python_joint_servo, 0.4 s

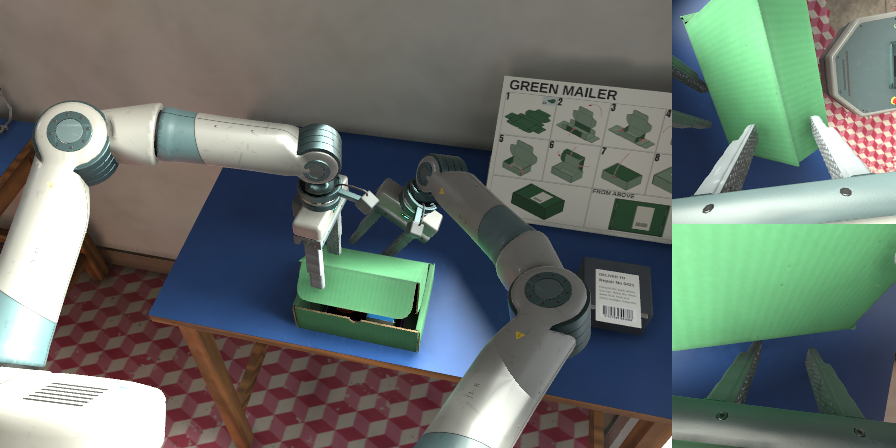R joints 94 25 -104 69 -54 64 37, 722 -60 54, -7 50 -86, 8 86 50, 59. L joints 115 10 -109 89 118 -79 -20, 582 -25 164, -5 0 -100, -100 3 5, 70. Torso joints 597. Base. Camera -36 -312 1080, 59 25 -76, 32 -94 -6
right.servo_j([1.647, 0.434, -1.822, 1.203, -0.945, 1.117, 0.654])
right.gripper.move(0.059)
left.servo_j([2.008, 0.170, -1.899, 1.554, 2.063, -1.371, -0.348])
left.gripper.move(0.070)
torso.move(0.597)
base.move(0.000, 0.000, 0.000)

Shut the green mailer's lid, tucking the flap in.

right.servo_j([1.644, 0.434, -1.822, 1.200, -0.943, 1.118, 0.651])
left.servo_j([1.992, 0.164, -1.931, 1.561, 1.984, -1.308, -0.330])
